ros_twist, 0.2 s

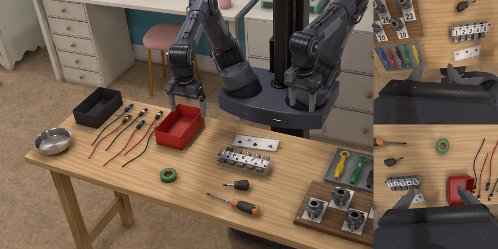R 533 -137 227, 0 0 -100, 0 -100 0, 110. L 431 240 271, 0 0 -100, -20 -98 0, 60. Camera 1791 659 1248, -68 -44 -59, -47 88 -11

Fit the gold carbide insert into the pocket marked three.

right_twist: {linear: {x: 0.000, y: 0.000, z: 0.000}, angular: {x: 0.00, y: 0.00, z: 0.00}}
right_gripper: {position: 0.110}
left_twist: {linear: {x: -0.079, y: -0.104, z: -0.174}, angular: {x: 0.01, y: 0.01, z: -0.61}}
left_gripper: {position: 0.020}
